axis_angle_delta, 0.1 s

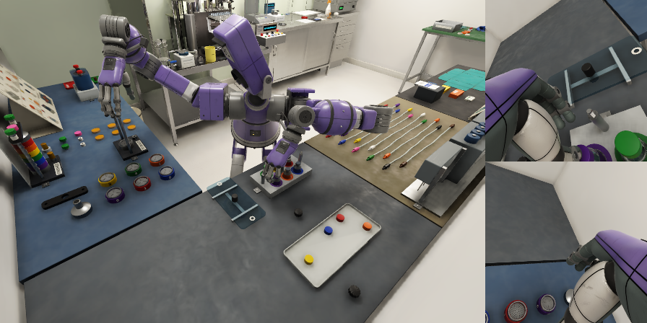R 400 -418 307, 0 0 -100, 100 0 0, 96, tips 15 -12 123, 21 106 124, 4 106 125, -13 107 122. L 448 73 84, -1 1 -100, -81 59 1, 30, tips 14 -24 124, 24 -69 125, 7 -69 125, -10 -40 66. Base. Camera 1085 0 672, -77 -5 -64, -7 100 1

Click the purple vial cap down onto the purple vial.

right position: 0.2 0.0 0.0; rotation: 0.09 0.95 -0.29 0.1
left position: 0.1 0.1 -1.2; rotation: -0.58 -0.81 0.02 0.3; gripper: 3.2; thumb: 0.1 0.2 0.1; index: 0.0 -0.2 0.0; middle: 0.0 -0.2 0.0; ring: 0.0 0.0 0.0
base: 0.0 0.0 0.0
